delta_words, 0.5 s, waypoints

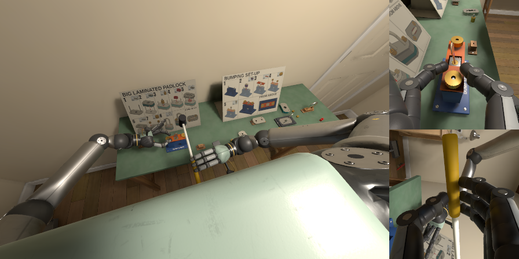R 5 532 155, -92 7 -37, 1 -98 -20, 12, tips 0 -16 145, 23 14 146, 0 14 147, -23 13 146. L -144 635 336, 89 36 29, 30 3 -95, 16, tips 0 18 145, 23 -100 132, 0 -16 147, -23 -103 129. Base. Head -16 58. Camera 1600, 0 85 52, 100 0 0

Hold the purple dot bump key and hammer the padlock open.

R left 28 down 42 tipnear 4 tipright 1 close 12t500522489i500489495m500487495r500489496 L left 1 down 1 away 1 tipaway 0 open 1t500501500i500497497m500500500r500500500 B500500500 E501500
